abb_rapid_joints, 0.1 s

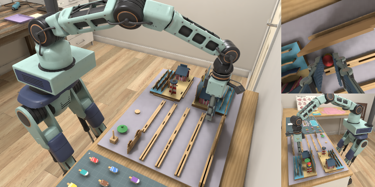R joints -3 67 28 57 -30 62 -145, 660 179 46, 0 0 -100, -9 -100 0, 22. Torso joints 375. Base. Camera 718 -564 662, -37 71 -60, 88 47 1
MoveAbsJ [-2.9,66.8,28.4,57.2,-29.5,62.2,-145.2], vmax, fine, tool0;
g_MoveTo 22.1;
Set_torso [374.7];
Set_base [0.0,0.0,0.0];

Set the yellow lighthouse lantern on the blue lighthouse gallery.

MoveAbsJ [-2.7,65.6,28.6,58.2,-29.3,62.5,-144.8], vmax, fine, tool0;
g_MoveTo 0.2;
